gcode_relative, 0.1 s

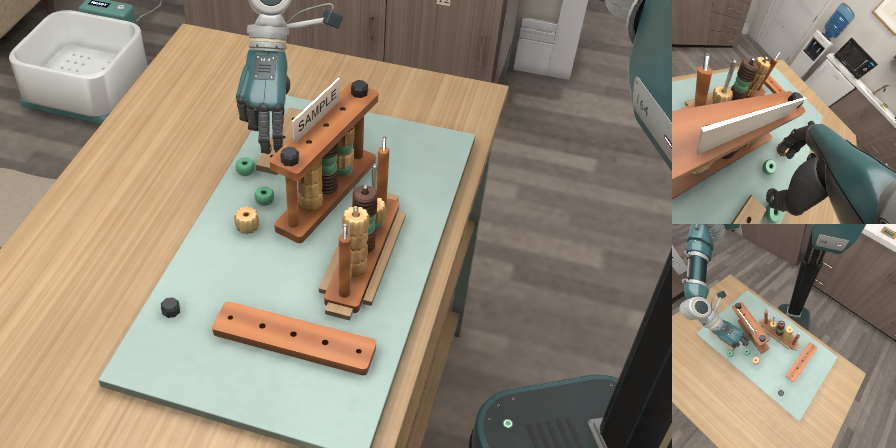R 554 -328 136, 0 0 -100, 29 96 0, 53, tips 15 13 124, 24 81 125, 6 81 126, -10 40 66, -21 39 59. Base. Camera 671 771 1064, -13 -68 -72, -98 20 0

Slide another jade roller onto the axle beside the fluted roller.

G91 G1 X9.9 Y8.6 Z-11.2 A0.0 B0.0 C4.0 S52.6
